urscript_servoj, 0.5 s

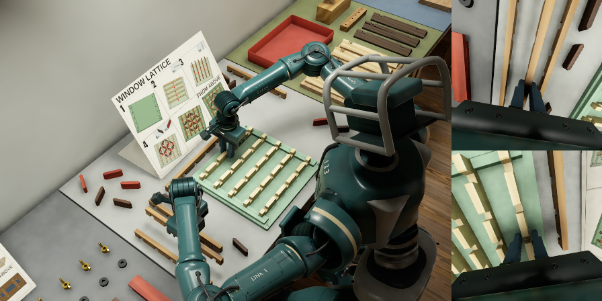R joints 104 12 -107 83 -74 78 -22, 481 -10 32, 0 0 -100, 100 -2 0, 22. L joints 126 76 -120 123 -80 90 44, 356 326 68, 0 0 -100, -2 -100 0, 11. Torso joints 249. Base. Camera -140 805 1161, 41 -53 -74, -80 -60 -1
servoj([1.8199, 0.2089, -1.8655, 1.4478, -1.2964, 1.3671, -0.3804]) # right
rq_move(205) # right
servoj([2.2059, 1.3215, -2.0912, 2.1496, -1.3893, 1.5721, 0.7725]) # left
rq_move(228) # left
set_torso([0.249])
set_base([0.000, 0.000, 0.0000])

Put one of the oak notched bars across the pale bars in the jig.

servoj([1.8247, 0.0661, -1.8169, 1.1605, -1.2449, 1.4746, -0.5215]) # right
rq_move(191) # right
servoj([2.1498, 0.9568, -1.9583, 2.2119, -1.2471, 1.4601, 1.1548]) # left
rq_move(255) # left
